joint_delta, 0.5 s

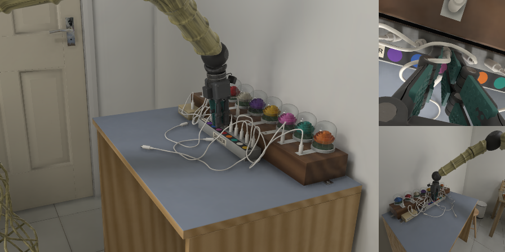R joints 105 13 43 77 -66 -48 39, 893 -31 68, 13 3 -99, 22 -98 0, 11. Torso joints 711. Base. Camera 457 -1413 591, 22 91 -35, 97 -23 1

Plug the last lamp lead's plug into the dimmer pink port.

R508498480524471543536489 B500500500
